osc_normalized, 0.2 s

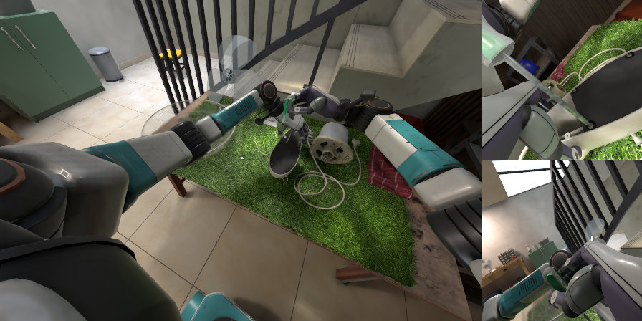R 624 159 274, -65 72 -25, 68 69 24, 17, tips 16 30 122, 21 62 123, 4 61 122, -12 59 119, -27 59 108. L 697 131 93, 20 -15 -97, -13 97 -18, 71, tips 15 -6 122, 21 -96 121, 3 -88 123, -12 -87 120, -28 -88 105. Camera 175 42 544, 53 35 -77, 55 -84 0

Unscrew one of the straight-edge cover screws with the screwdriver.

[-0.005, 0.002, 0.005, 0.032, -0.003, -0.189, 0.96, 0.000, 0.000, 0.000, 0.000, 0.000, 0.000, 0.000, 0.000, 0.000, 0.000, 0.000, 0.000, 0.000, 0.000, 0.000, -0.002, 0.010, 0.000, 0.000, 0.000, 0.002, -0.21, 0.000, 0.000, 0.000, 0.000, 0.000, 0.000, 0.000, 0.000, 0.000, 0.000, 0.000, 0.000, 0.000, 0.000, 0.000]
